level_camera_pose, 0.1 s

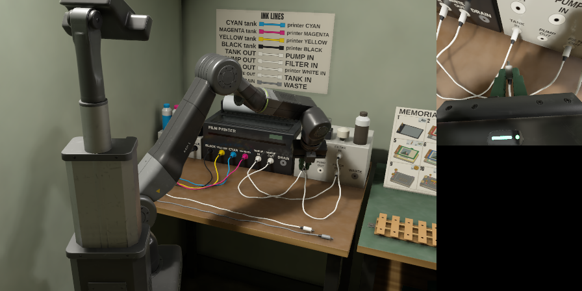R 302 636 1404, -1 87 50, 100 1 1, 11. Camera 737, 0 37 93, 100 0 0
R575659601499587550600501501011

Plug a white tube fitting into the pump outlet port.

R584661603508587549599500484000
